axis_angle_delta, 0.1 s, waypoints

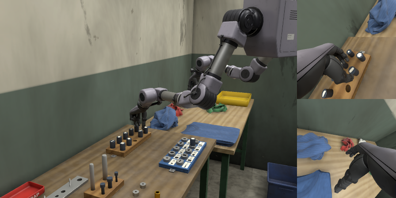R 623 -92 207, -13 -1 -99, 97 -19 -12, 96, tips 15 -12 123, 26 105 124, 5 106 125, -16 106 122, -40 102 103. L 480 439 92, 0 0 -100, -100 3 0, 42, tips 15 -18 124, 23 -75 125, 5 -75 126, -11 -40 65, -27 -37 59. Base. Camera -702 1149 585, 82 -53 -24, -54 -84 0

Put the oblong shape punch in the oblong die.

right position: 0.0 0.0 -0.1
left position: 0.0 0.0 -2.8; rotation: -0.16 0.52 -0.84 0.3; gripper: 3.1; thumb: 0.0 -0.5 0.0; index: 0.0 0.5 0.0; middle: 0.0 0.6 0.0; ring: 0.0 0.0 0.0; little: 0.0 0.0 0.0
base: 0.0 0.0 0.0
